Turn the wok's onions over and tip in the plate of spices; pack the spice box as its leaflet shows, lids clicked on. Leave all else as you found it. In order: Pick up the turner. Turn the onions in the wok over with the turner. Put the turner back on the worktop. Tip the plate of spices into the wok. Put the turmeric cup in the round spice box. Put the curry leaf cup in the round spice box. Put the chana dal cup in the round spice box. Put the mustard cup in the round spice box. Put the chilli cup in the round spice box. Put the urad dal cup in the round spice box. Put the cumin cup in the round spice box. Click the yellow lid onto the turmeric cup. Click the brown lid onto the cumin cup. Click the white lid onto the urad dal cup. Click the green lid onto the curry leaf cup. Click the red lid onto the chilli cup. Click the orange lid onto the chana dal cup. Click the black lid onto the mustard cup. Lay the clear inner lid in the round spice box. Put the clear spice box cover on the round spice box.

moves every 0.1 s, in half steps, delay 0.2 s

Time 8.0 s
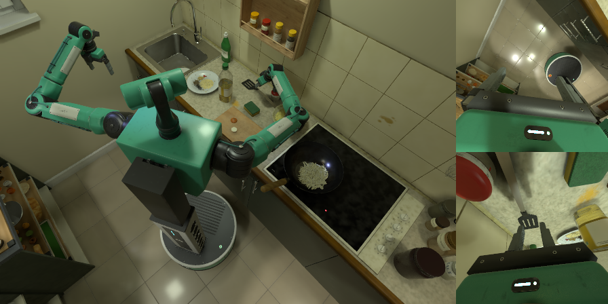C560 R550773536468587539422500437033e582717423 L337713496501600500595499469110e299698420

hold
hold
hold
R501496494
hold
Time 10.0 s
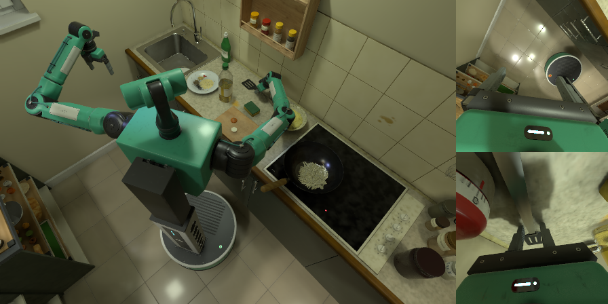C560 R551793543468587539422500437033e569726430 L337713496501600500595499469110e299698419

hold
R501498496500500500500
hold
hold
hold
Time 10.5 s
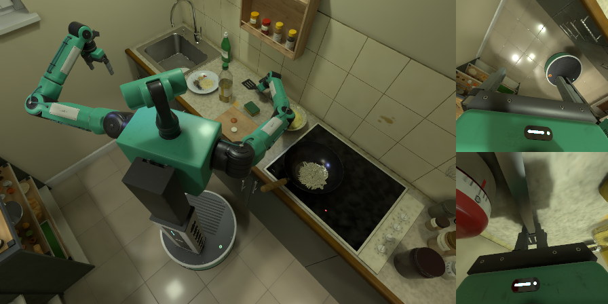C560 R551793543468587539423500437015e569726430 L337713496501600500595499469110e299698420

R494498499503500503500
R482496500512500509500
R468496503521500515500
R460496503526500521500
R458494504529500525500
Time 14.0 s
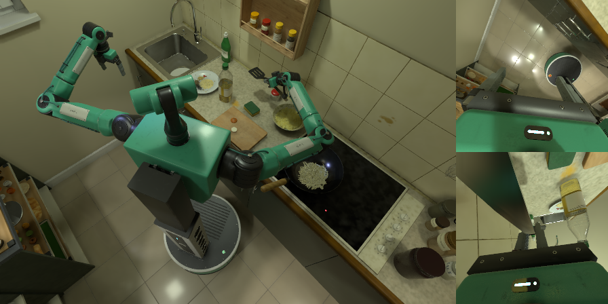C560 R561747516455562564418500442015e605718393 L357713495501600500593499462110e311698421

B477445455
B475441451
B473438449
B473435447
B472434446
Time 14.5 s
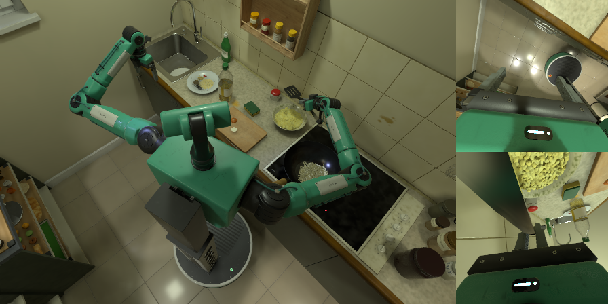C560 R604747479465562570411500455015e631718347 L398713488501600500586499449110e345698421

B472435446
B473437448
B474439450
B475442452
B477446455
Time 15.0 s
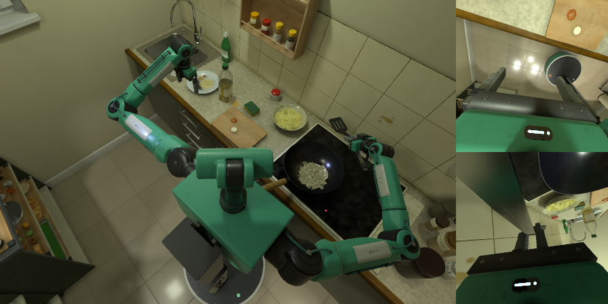C560 R657747413480562576403500475015e652718285 L458713466501600500573499432110e387698414

B480451460
B483457465
B486464471
B489471477
B492479483
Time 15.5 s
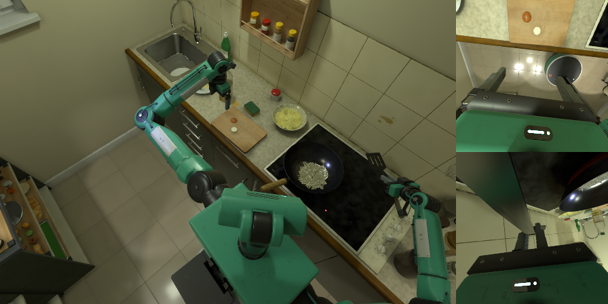C560 R682747365491562578401500489015e661718233 L493713445500600500563500422110e419698403

B495487489
hold
hold
hold
hold
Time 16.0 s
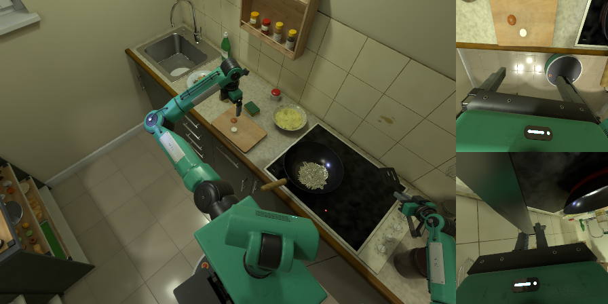C560 R691747345496562578400500495015e662718214 L506713436500600500558500419110e430698398

hold
hold
hold
hold
R496498499 L501500496500500500465
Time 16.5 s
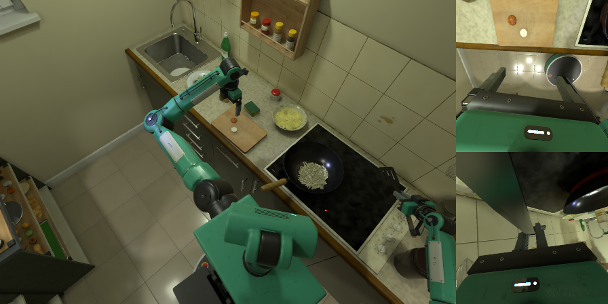C560 R690747345496562578400500495015e662718214 L506713436501600500558499419110e430698398

R484496498498500500500 L508502483
R467496498494498501500 L519504465
R442494500488498499500 L535508441500502500500
R419492505482496498500 L550512420500504500500
R404492506478494499500 L557510407500504500500
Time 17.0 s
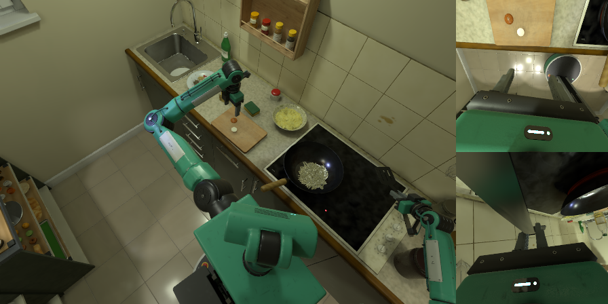C560 R686747346495565576400500494015e662717214 L509714432501600499558499419075e430698398

R400492507478494499500 L558504405500504498500
R398492506478496499500 L560500403500504500500
R396494506478496499500 L561498402500504500500
R398492504478494499500 L561500402
R398492504478494499500 L560504403499504498500
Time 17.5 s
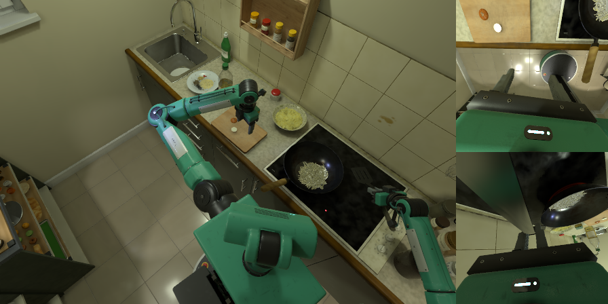C560 R662746348494577563400500491015e663710220 L523716410500600500555500417075e435693401

R398490504478494499500 L560514403499504498500
R400490507478496497500 L558524405500504500500
R402492505478496497500 L557536409500504500500
R409492503480494497500e488472567 L556546413e584432520
R432492502486496499500e487476552 L551558418499502498500e589432513
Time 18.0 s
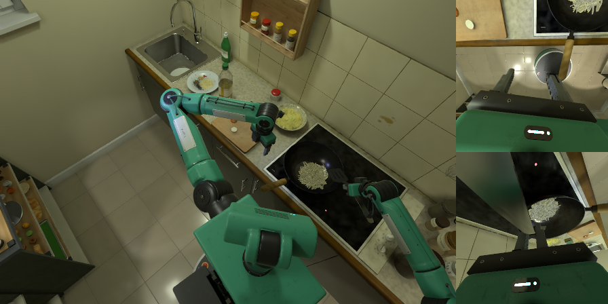C560 R635744350494589546401500486015e663703235 L539720385500600501553501415075e450679409

R457494500492498500500 L547566423499504498500e599434509
R480496497 L544574430e606440505
L540574438e610442498
R499498496500500500500 L530558454500502498500e589462497
L517538471e560486498
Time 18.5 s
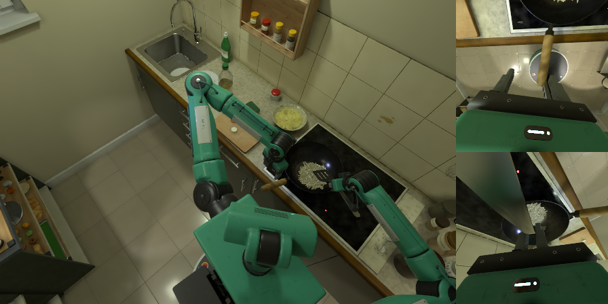C560 R620743352494593535401500484015e660698247 L552737365500600500551500414075e475661412

L506518485
hold
hold
L500498498
hold
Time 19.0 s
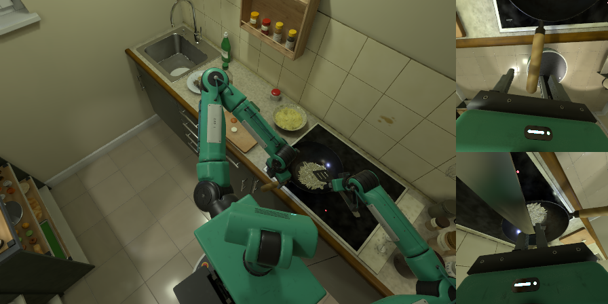C560 R619743351494593535401500484015e660698247 L556746358500600500550500413075e489655411

hold
L499498496
L499496496
hold
R501498496 L501498496
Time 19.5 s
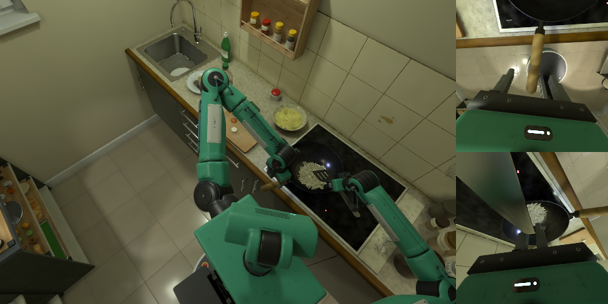C560 R620743351494593535401499484015e660698247 L556746358500600500550500413075e489655411

hold
hold
hold
hold
hold
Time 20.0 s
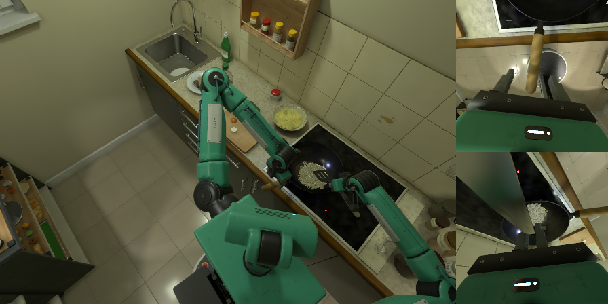C560 R620743351494593535401499484015e660698247 L557746358500600500550500413075e489655411

hold
L501510496
L501524494e523492497
L506542493e542488496
L508556494500500500500e551502500
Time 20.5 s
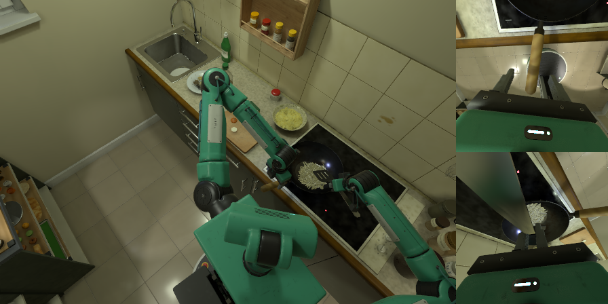C560 R620743351494593535401500484015e660698247 L557748357500600500550500413075e490655411

L506560493e548520505
L503552495
L500538498
L499526498
hold
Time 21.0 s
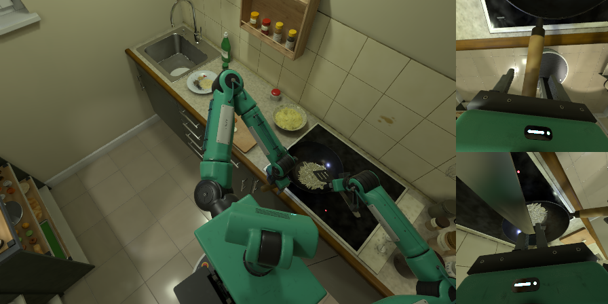C560 R620743351494593535401499484015e660698247 L558762357500600500550500413075e501657412

L499502496
hold
hold
R499498498 L499498498500498500460
L499498498500498500460
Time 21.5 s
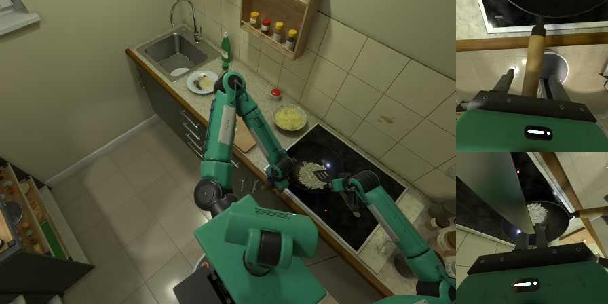C560 R620743351494593535401500484015e660698247 L558765356500600500550500413075e503659412

L499498498500500500460
L499498498500500500460
L499500498500500500466
hold
R499500498498500500500
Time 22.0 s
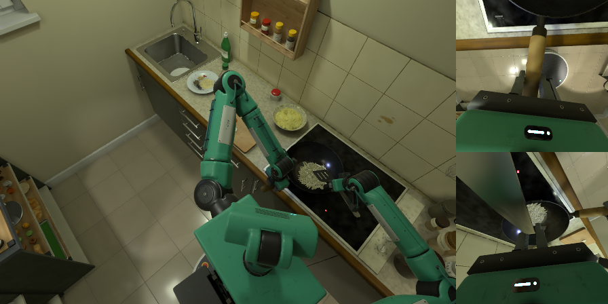C560 R620743351494593535401500484015e660698247 L558765357500600500551500414030e503659412

R495510495494502501500
R492522492489504503500
R485546486477506509500
R481564483469510511500 L500498498
R482564489469510509500
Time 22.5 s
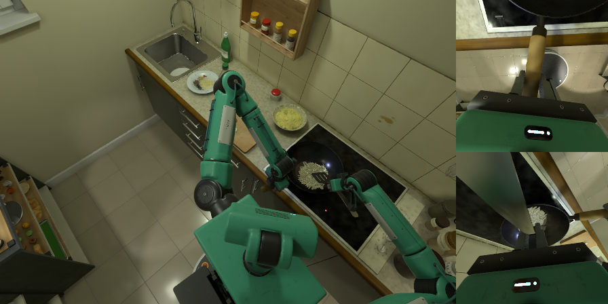C560 R618747350493595529401497486015e660699249 L558765357500600500551500414030e503659412

R484556498472506506500
R487546511477504503500
R489540522486500499500
R487542528511496497500
R488548532536490496500
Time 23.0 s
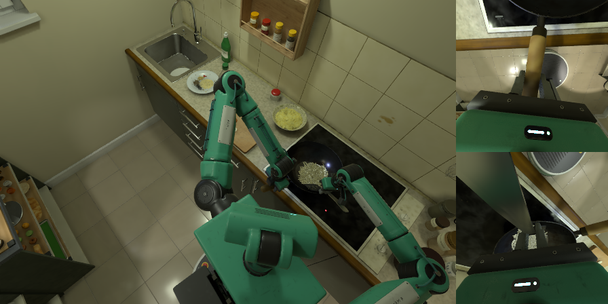C560 R614763351488599504401488494015e655705260 L558765357500600500551500414030e503659412

R494550544548482497500
R496546561550478498500
R494534575538490513500
R495520579525502531500
R496504567517502531500
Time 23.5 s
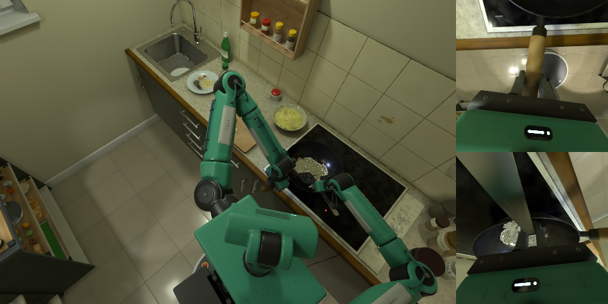C560 R612774362488594532402494479015e653715258 L558765356500600500551500414030e503659412

R497486547516498518500
R501462513518492486500
R510444478517488457500
R533442442495490452500
R557452417471494460500
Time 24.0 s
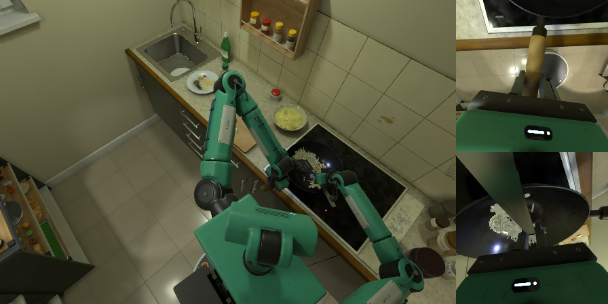C560 R612772376477584549404490473015e650723261 L558765357500600500551500414030e503659412

R569460410459498467500e521410489
R564466415456498469500
R548480438459498474500
R529500466467500482500
R515522496481502491500
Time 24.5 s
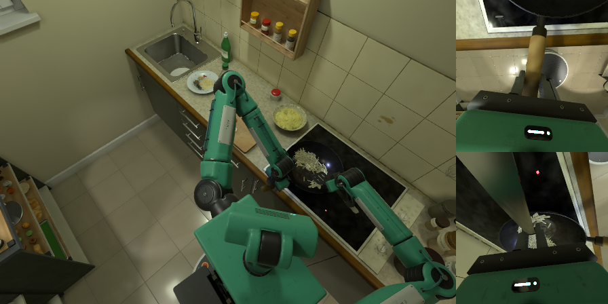C560 R625762358505596527407514467015e656701257 L558765357500600500551500414030e503659412

R506534518498504501500
R500542533519510515500
R496546542536516523500
R485542552542516521500
R470536563542512512500
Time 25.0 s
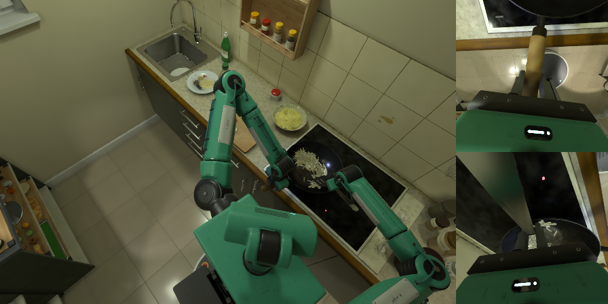C560 R629769360507598521405513471015e654702261 L558765357500600500551500414030e503659412

R461528569539506501500
R459516566532502495500
R465496551524504502500
R474476533515506516500
R482456508501508537500
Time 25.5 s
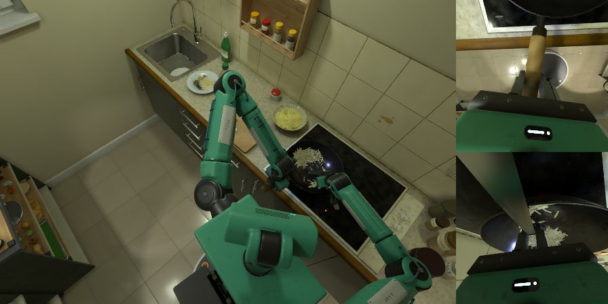C560 R622777375504587549403514482015e651717261 L558765357500600500551500414030e503659412

R485442486486508558500
R480440471469508577500
R474446461456506588500
R469458458449504593500
R471470460449504593500
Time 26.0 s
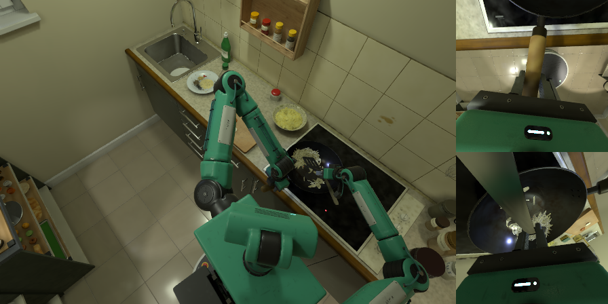C560 R616765376466584542406465493015e651719261 L558765357500600500551500414030e503659412

R469490468456506580500
R468510478466510564500
R472526495477514544500
R478530513487518528500
R488524532499522514500
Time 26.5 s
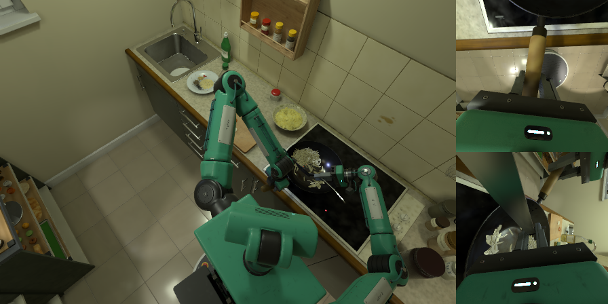C560 R609762369418555518449417521015e644730266 L558765357500600500551500414030e503659412

R502514544504526507500
R513506546505528503500
R521502542504530501500
R530498538500534500500
R536496531499534498500
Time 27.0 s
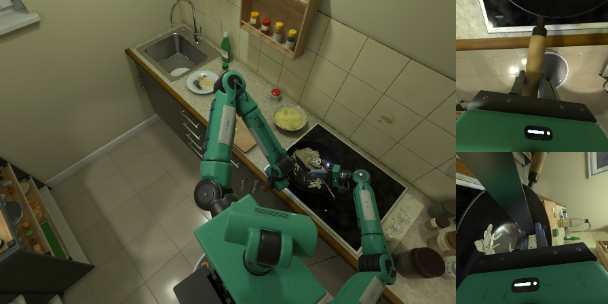C560 R608768380417542536469411532015e639738267 L558765357500600500551500414030e503659412

R524496518499522498500
hold
hold
hold
R521496499494516499500
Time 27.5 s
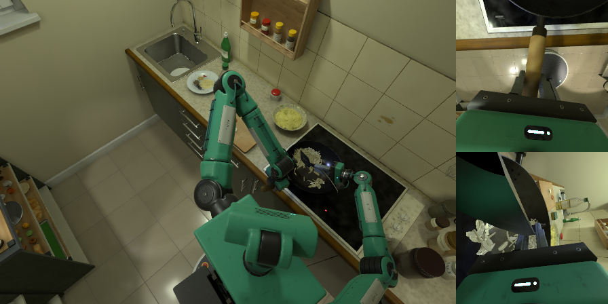C560 R613767385425543551475411539015e640738265 L558765357500600500551500414030e503659412

R541492500488530497500
R553490494484534498500
R551490484484532498500
R545496459492528498500
R536500437501520494500
